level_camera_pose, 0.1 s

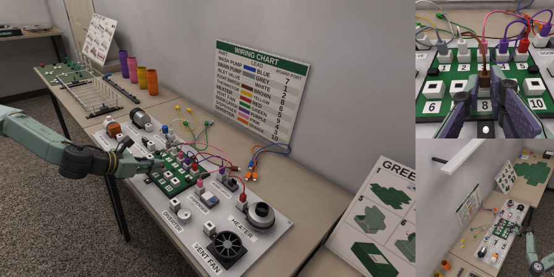R -157 524 606, 68 48 55, 63 0 -78, 15. Base. Camera 1450, 2 57 82, 100 -3 0
R461631402568548555563500422015 B500500500

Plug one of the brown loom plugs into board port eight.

R461633402567550555563500422000
